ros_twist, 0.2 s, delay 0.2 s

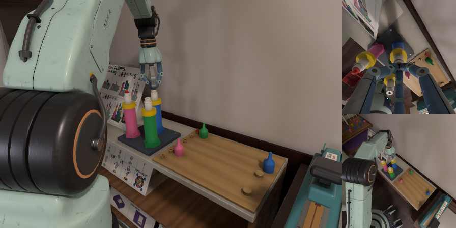R 392 445 226, 1 -3 -100, 54 -84 3, 4, tips 0 -10 146, 8 6 147, -9 6 147. Base. Camera -22 -268 448, 52 75 -40, 81 -59 -5

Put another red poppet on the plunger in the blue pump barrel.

twist: {linear: {x: 0.000, y: 0.000, z: 0.000}, angular: {x: 0.00, y: 0.00, z: 0.00}}
gripper: {position: 0.013}
thumb: {thumb_x: 0.000, thumb_y: -0.023, thumb_z: 0.002}
index: {index_x: 0.019, index_y: 0.009, index_z: 0.001}
middle: {middle_x: -0.018, middle_y: 0.009, middle_z: 0.001}
cmd_vel: {linear: {x: 0.000, y: 0.000}, angular: {z: 0.00}}
